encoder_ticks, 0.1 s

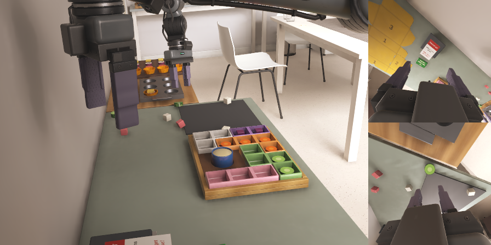R joints -46 54 -10 70 -31 7 128, 21 -537 98, 6 24 -97, -96 -25 -12, 44. L joints -1 13 -24 114 25 -108 13, 394 186 337, 5 4 -100, 22 -98 -3, 94. Torso joints 753. Base. Camera 462 658 517, -32 -86 -41, -93 37 -7
1519,2667,1939,2844,1694,2131,3499,44,2036,2190,1774,3346,2337,818,2198,94,753,0,0,2048

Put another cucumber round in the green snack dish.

1615,2665,1891,2709,1649,2202,3450,44,2036,2191,1774,3346,2337,818,2198,94,753,0,0,2048
